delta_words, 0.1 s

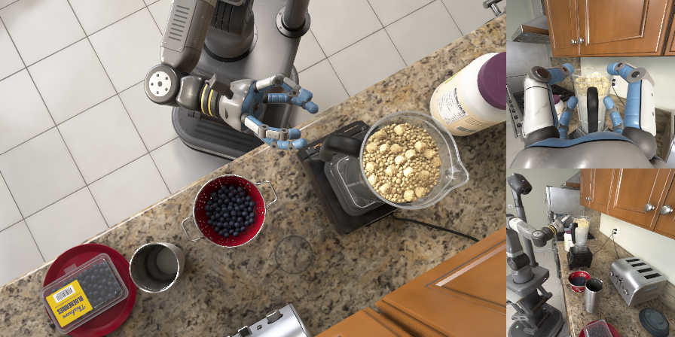R 85 690 153, 91 -29 -31, -3 69 -72, 65, tips 0 -39 123, 39 0 123, 0 39 123, -39 0 123. Camera 1149, 2 99 11, 100 -2 0

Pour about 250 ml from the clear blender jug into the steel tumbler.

R down 20 tipaway 0 open 1t500500500i500500500m500500500r500500500
